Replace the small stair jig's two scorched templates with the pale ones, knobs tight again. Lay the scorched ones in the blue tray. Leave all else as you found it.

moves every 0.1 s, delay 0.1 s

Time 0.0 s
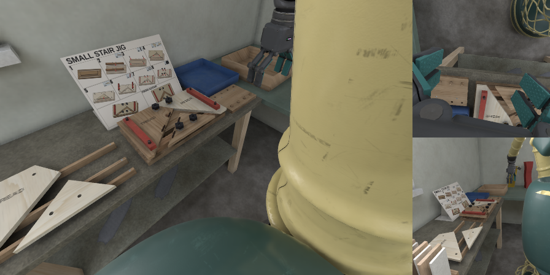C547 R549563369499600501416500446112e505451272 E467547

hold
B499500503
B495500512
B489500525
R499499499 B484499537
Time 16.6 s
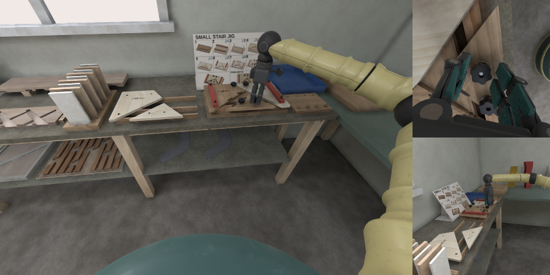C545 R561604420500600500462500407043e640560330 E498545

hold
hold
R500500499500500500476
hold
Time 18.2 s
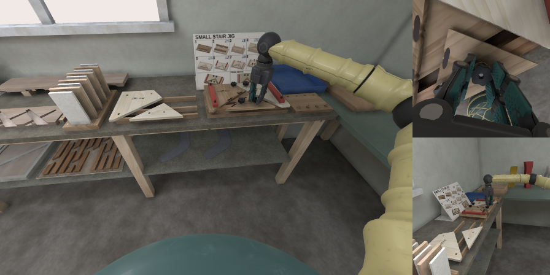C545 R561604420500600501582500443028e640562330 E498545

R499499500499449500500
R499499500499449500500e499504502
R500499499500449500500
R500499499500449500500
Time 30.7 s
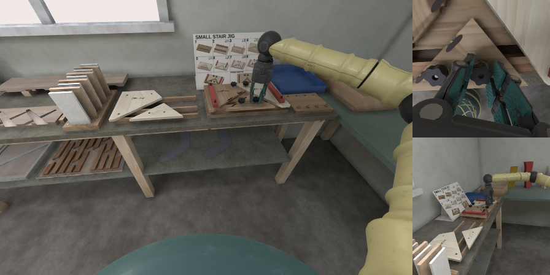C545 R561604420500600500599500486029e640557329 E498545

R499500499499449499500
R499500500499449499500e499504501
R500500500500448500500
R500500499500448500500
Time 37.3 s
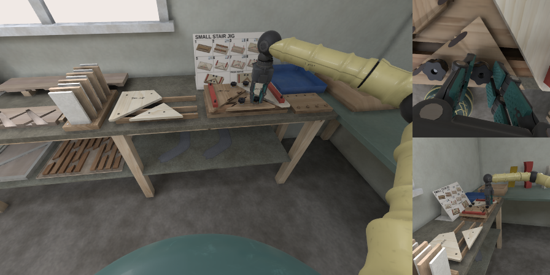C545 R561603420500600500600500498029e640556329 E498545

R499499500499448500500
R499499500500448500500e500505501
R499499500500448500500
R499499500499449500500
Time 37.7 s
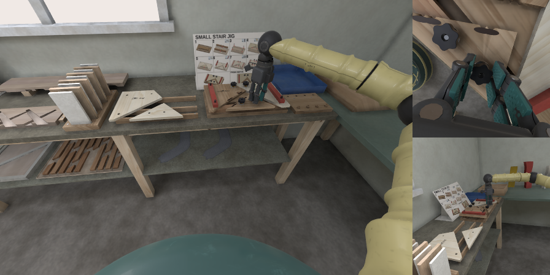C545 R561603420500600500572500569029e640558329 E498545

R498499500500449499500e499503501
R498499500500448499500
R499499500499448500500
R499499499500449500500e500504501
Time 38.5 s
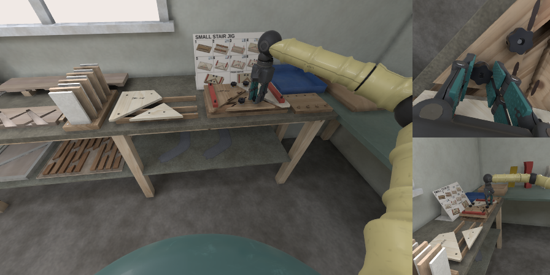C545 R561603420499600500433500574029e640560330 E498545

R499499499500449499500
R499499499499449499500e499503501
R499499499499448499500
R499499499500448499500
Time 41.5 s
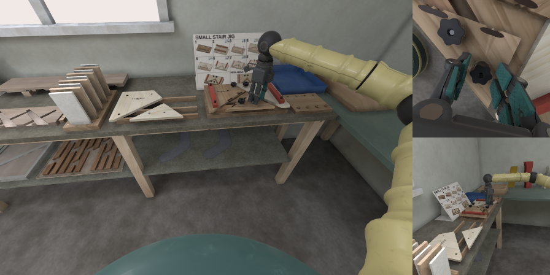C545 R561603420500600500576500565044e640558330 E498545

R500499500501551499500e500498500
R499499500501551499500
R499500500500552500500
R500500499500552500500
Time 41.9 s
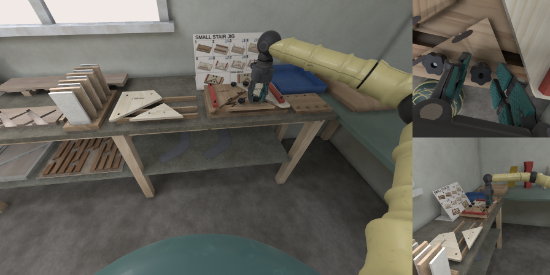C545 R561603420500600500600500493044e640557330 E498545

R500499500501552500500e500496499
R499499500500552500500
R499500500500552500500e500497499
R499499500500552500500
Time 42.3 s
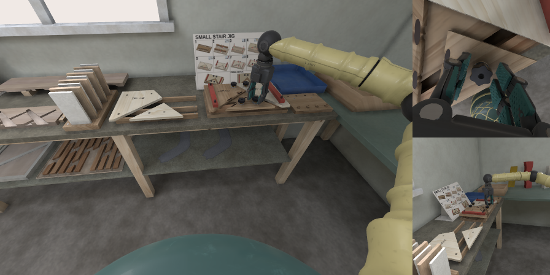C545 R561603420500600500566500425044e640554329 E498545

R500499499500552500500e501496498
R500499500501551500476
R500500500501537500500
R499500500500516500500
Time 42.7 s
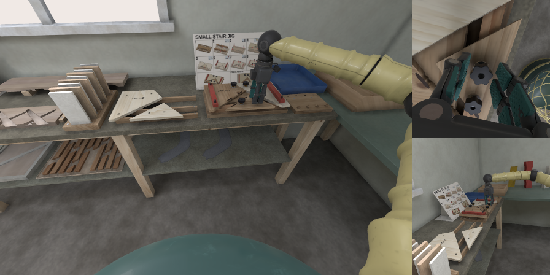C545 R561603420500600500494500400040e640552329 E498545

R500500500500488500500e500503501
R500500500500464500500
R500500500500451500500e501507501
R499500500500448500500
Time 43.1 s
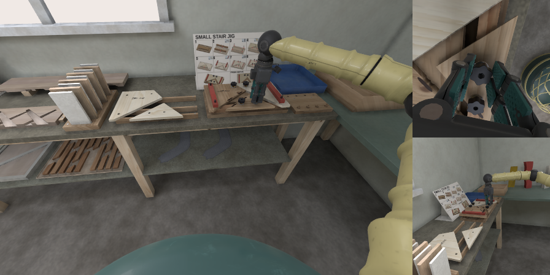C545 R561603420500600500505500400029e640553329 E498545

R499500500500448500500
R499500500500448500500e500505501
R499500499500448500500
R500500499500448500500
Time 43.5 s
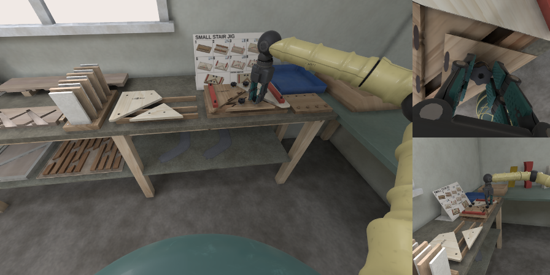C545 R561603420500600500574500433029e640555329 E498545

R500500499500449499500e500505501
R500500500499449499500
R500500500499448499500
R499500499500448500500e500504501
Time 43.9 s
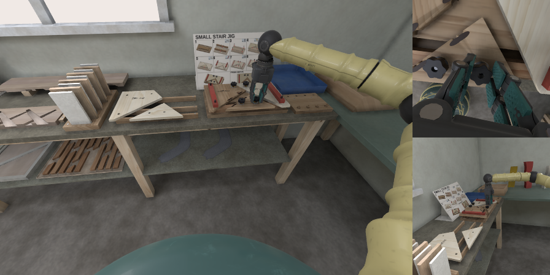C545 R561603420500600500600500503029e640557329 E498545

R500500499500448500500
R500500499500448499500
R500500500499448499500e499506502
R500500500499448500500
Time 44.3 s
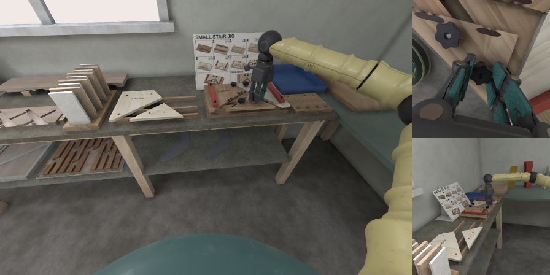C545 R561603420500600500568500573029e640558329 E498545

R500500500500448500500
R499500499500449499500
R499500500500449499500e499503501
R499500500499448500500
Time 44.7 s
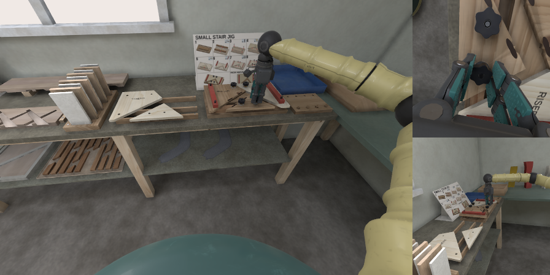C545 R561603420500600500498500600029e640560330 E498545

R500500500499448500500e500504500
R499500500500448500500
R499500500500448500500e500505501
R499500500500448499500
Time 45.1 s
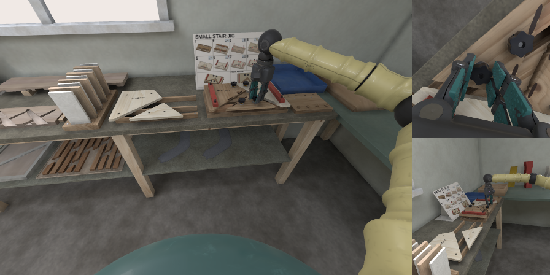C545 R561602420500600500428500569029e640560330 E498545

R499500500500448500500
R499500500500448500500e499503501
R499500500500448499500
R500499500500458499500
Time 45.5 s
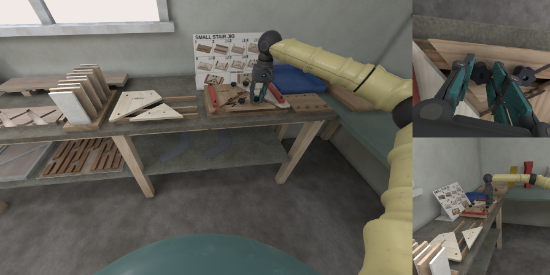C545 R561603420499600500400499498029e640562330 E498545

R499498500500479500500
R499497499
hold
R499499500500500500500
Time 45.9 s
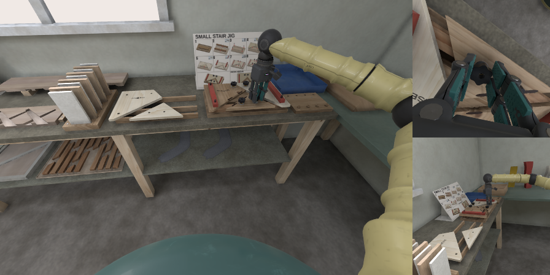C545 R561602420500600500408500461029e640561330 E498545

hold
hold
R500491500500502500500
R501483500500505500500e499497501
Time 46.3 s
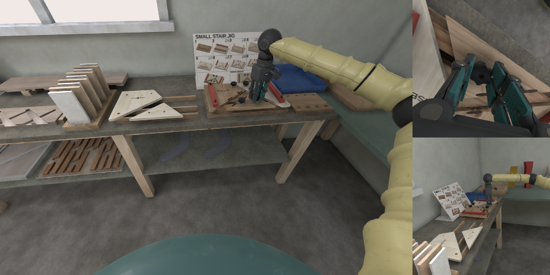C545 R561602420500600500408500461029e640561330 E498545

R507480502500507500500
R516486505500509500500
R530492510500510500500
R542497514500510500500
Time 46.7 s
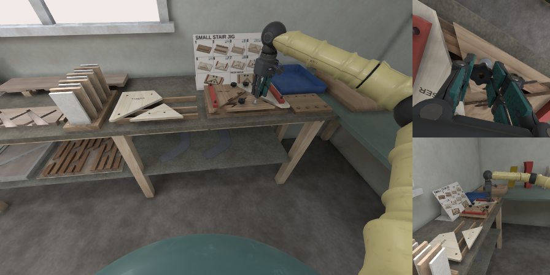C545 R564596421500600500405500470029e641560330 E498545

R548500516500510499500
R549500516500510499500
R548499516501510499500e508504493
R549499516501510499500
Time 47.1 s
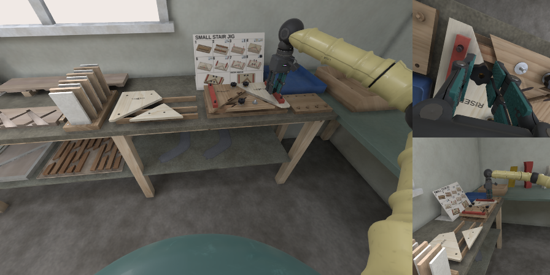C545 R584595427500600499401500485029e645560326 E498545

R550500516500510499500
R549499516500510499500
R548499516501510499500
R549499516501510499500
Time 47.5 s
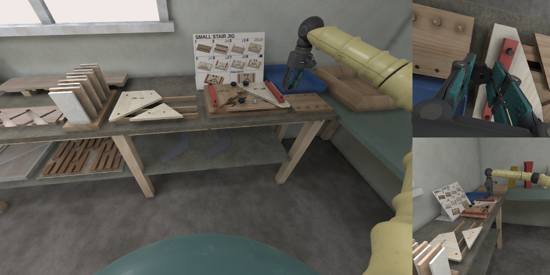C545 R606595434500600499400500500029e647560324 E498545

R549499516501510499500
R548499516501510499500e496502505
R548500516500510499500
R545503515500510499500
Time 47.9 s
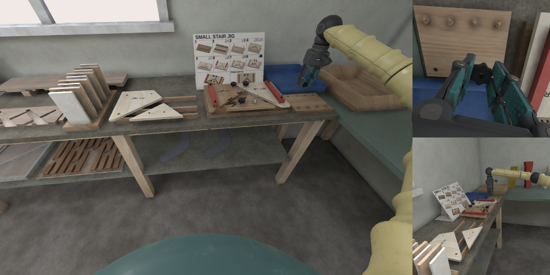C545 R627595441499600500401499515029e646560325 E498545

R538508513501510498500
R529513509501510498500
R520519507501510499500
R513524505501510499500
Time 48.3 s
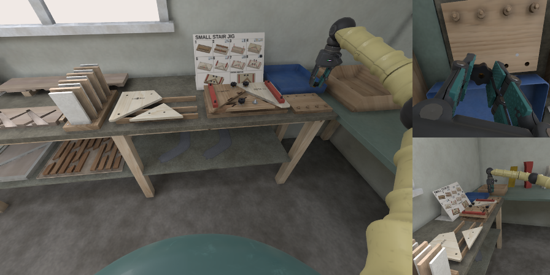C545 R644598447500600500405500530029e642561328 E498545

R507526502500510499500
R503525501500510500500
R500520500500508500500
R499513500501506500500
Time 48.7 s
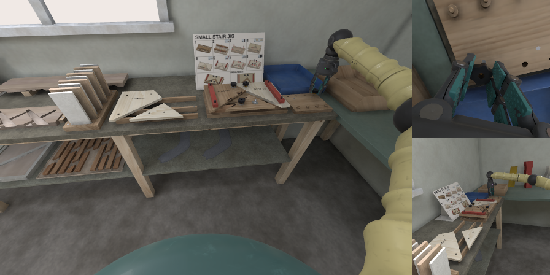C545 R648610448500600500410500544029e642565329 E498545

R499507499
R499504499500501500515
R499501500500500500512
hold
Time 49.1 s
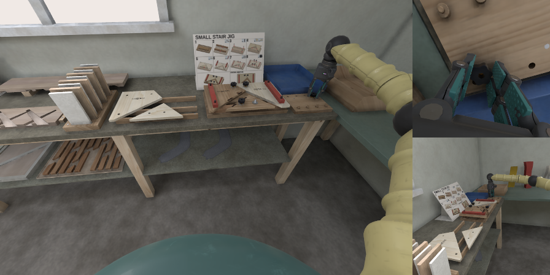C545 R648614448500600500413500549034e643567328 E498545

hold
hold
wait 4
R499498499
hold
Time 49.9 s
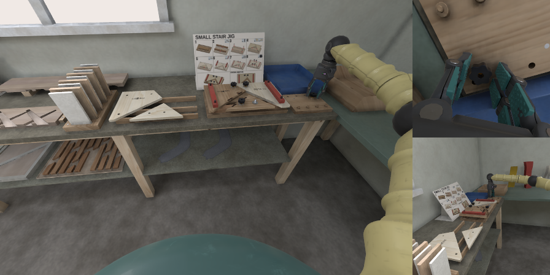C545 R648614448500600500413500549042e643567328 E498545

hold
hold
R499491500500504500500
R499481500500509500500
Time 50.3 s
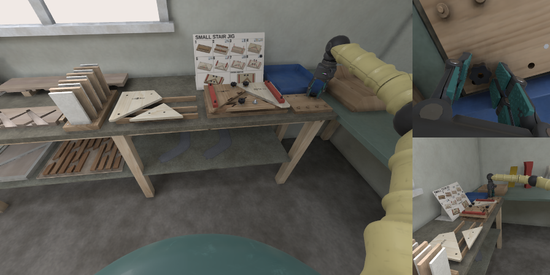C545 R648614448500600500413500549042e643567328 E498545

R498475499500513500500
R496475499500517500500
R494477498500519499500
R492479497500519499500
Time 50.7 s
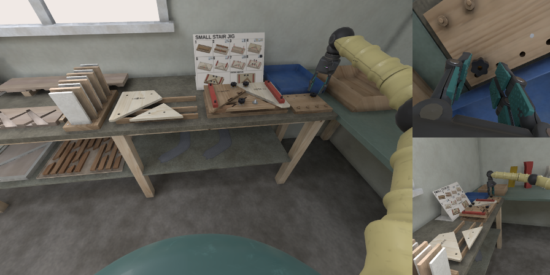C545 R648605448500600500424500565042e642563329 E498545

R488481496500519500500
R482484494500519500503e503498496
R471488491500519500500
R461491488500519500495
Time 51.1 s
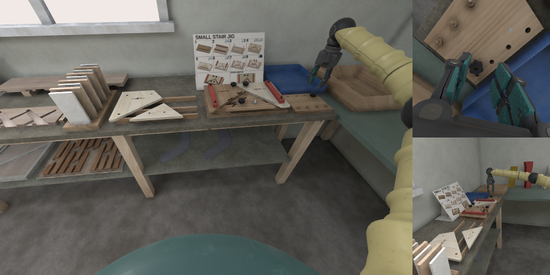C545 R642597446500600500445500584044e643560327 E498545

R454494485500519500500
R451498483500519501496
R450500483500519501500
R449500483500519501500
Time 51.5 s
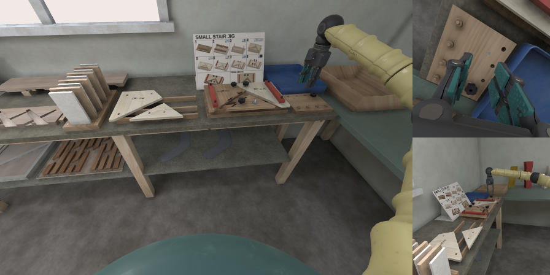C545 R624594440501600500472500596039e647559324 E498545

R448499483500519501500e500502501
R448499483500519501500e498503503
R449500483499519501503e496501504
R449500483499519501497e494500506
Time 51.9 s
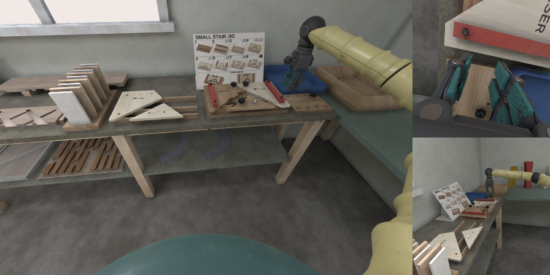C545 R602594433501600501501499600039e647560323 E498545

R448499483500519501500
R448500484500519501500
R451500484500519501500
R454502485499519501500
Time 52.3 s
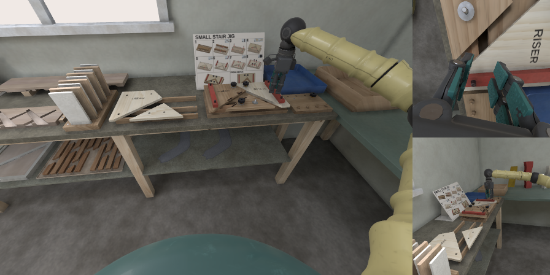C545 R580595426501600501529499596036e644559326 E498545

R462505487499519501500
R470509490500518500500
R481509494500515500500e495505505
R487507496500510501500
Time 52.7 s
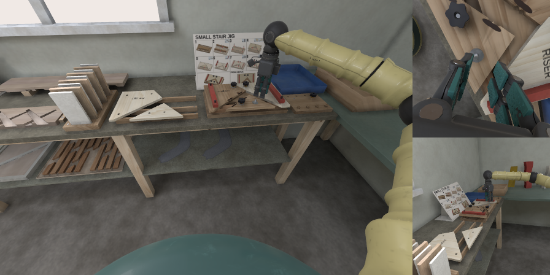C545 R564597420501600500555499583036e641558329 E498545

R494504498500505501500
R498500499
hold
R499500500500500500500
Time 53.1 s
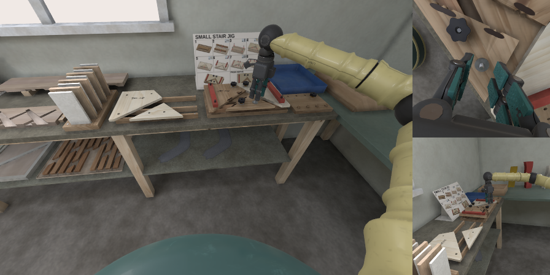C545 R561599420500600500563500578036e640559330 E498545

hold
R500501500
R500508500
R500516500
R500518499
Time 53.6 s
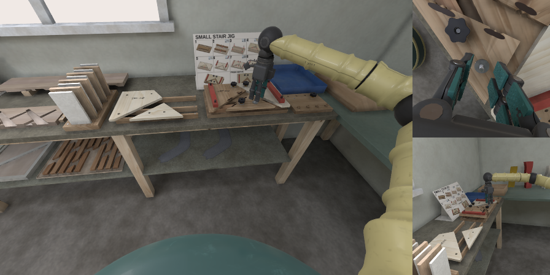C545 R561601420500600500563500578036e640560330 E498545

R500514499500500500492
R499508499
R499505500
hold
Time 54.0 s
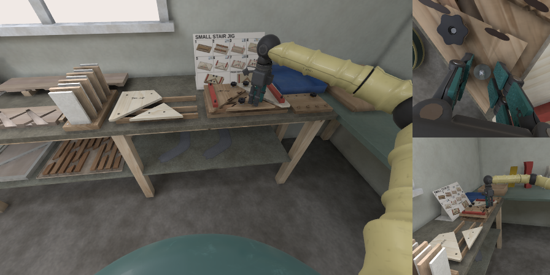C545 R561607419500600500563500578036e641562330 E498545

hold
R500501500500500499493
hold
hold
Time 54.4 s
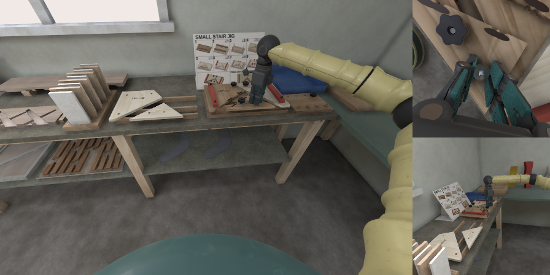C545 R561607420500600500563500578023e641562330 E498545

R500501500500500500500
R500501500500500500496
hold
hold
R500492500500502500500
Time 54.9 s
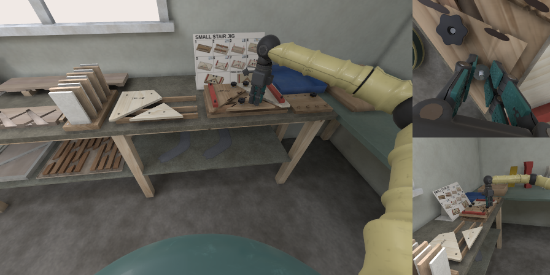C545 R561607420500600500563500578023e641562330 E498545

R500482500500505500500
R501475500500508500500
R505476501500509499500e499494500
R515481503500510499500e503497497
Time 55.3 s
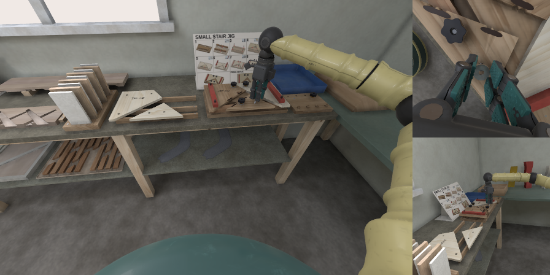C545 R562599420500600500569500572023e640559330 E498545

R525488505500510500500e508495492
R539493507500510500500e513498488
R549497508500510500500
R554500509500510500500
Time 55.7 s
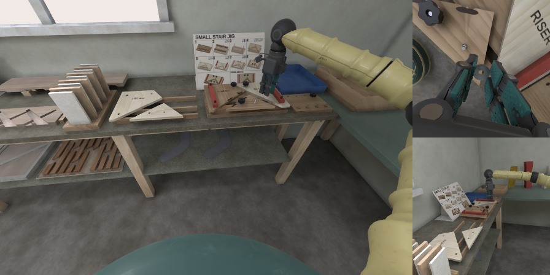C545 R575595422500600500579500561023e644558327 E498545

R554500509500510499500
R553499509500510499500
R553499510500510499500e511503488
R554499510501510499500e510505490
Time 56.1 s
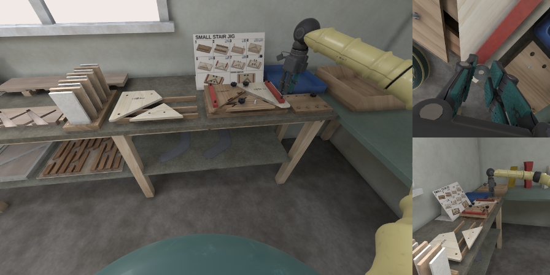C545 R598595426500600499588500548023e650558320 E498545

R554500509501510499500
R553500509500510499500
R553500509500511499500
R552501509500511499500
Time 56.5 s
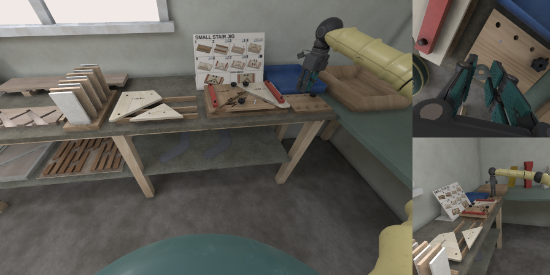C545 R622595430500600499594500534023e653560316 E498545

R550502508501510499500
R541508507501510499500
R532514506501510499500e501508501
R522520505500510499500
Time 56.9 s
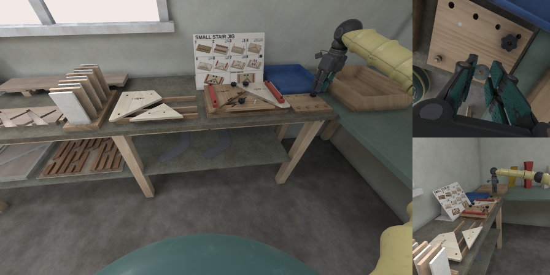C545 R642598433500600500598500519023e654560315 E498545

R514525503500510499500
R507527501501510499500
R503527500501509500500
R501522499500508500500
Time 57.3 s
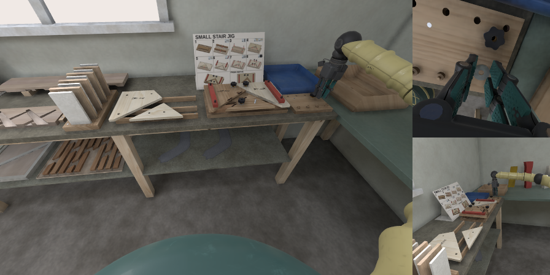C545 R648609435500600500600500503023e655564315 E498545

R500515500500506500500
R499508500
R499504499500501500514
R499501499500500500511
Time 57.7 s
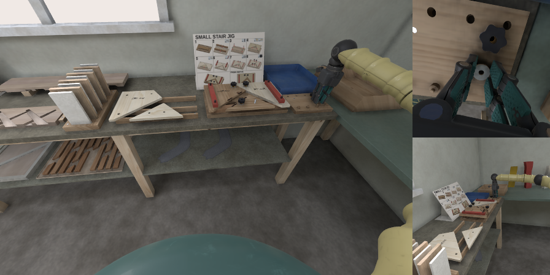C545 R648615435500600500600500496023e655566315 E498545

hold
hold
hold
hold
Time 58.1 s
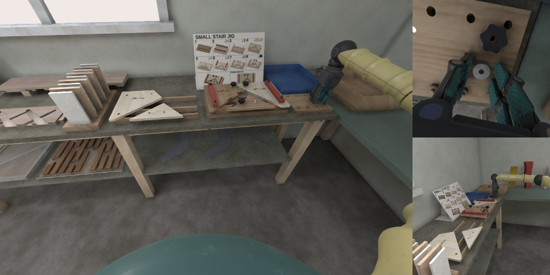C545 R648615435500600500600500497034e655567315 E498545

hold
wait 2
R499490500500504500500
R499481500500509500500
R498475500501514500500
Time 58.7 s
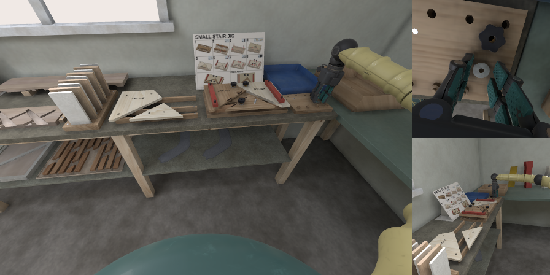C545 R648612435500600500600500492034e655566315 E498545

R496474499500517500500
R494476499500519500500
R491479499500519499500e498496501
R487481498500519499500
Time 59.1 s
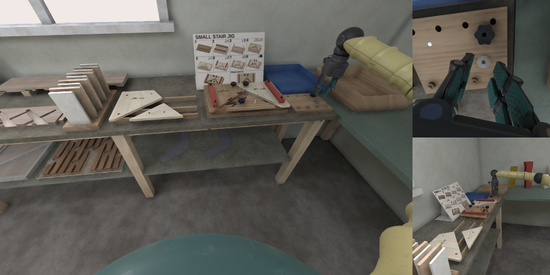C545 R647602434500600500594500467034e655562315 E498545

R482483497500519500504
R472485496500519500500
R462488494500519500500
R453493492500519500500
